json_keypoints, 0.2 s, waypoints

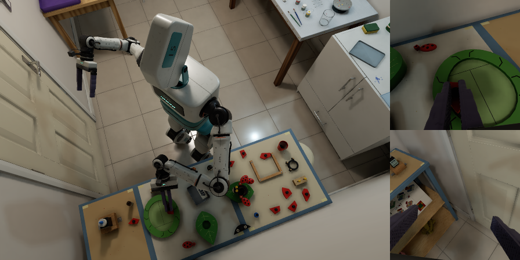R 368 -429 233, 68 34 -65, 12 -93 -36, 128. L 500 301 56, 50 59 -63, 77 -64 1, 13. Base. Camera 458 495 1339, -26 -28 -92, -67 74 -3
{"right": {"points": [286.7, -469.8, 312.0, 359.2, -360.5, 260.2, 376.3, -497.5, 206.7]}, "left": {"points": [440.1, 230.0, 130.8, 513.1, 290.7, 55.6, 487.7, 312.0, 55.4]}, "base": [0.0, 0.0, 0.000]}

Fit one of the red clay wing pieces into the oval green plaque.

{"right": {"points": [286.8, -469.7, 311.9, 359.3, -360.5, 260.1, 376.3, -497.4, 206.6]}, "left": {"points": [440.5, 228.8, 117.4, 508.5, 293.8, 42.3, 493.2, 306.6, 42.2]}, "base": [0.0, 0.0, -0.001]}
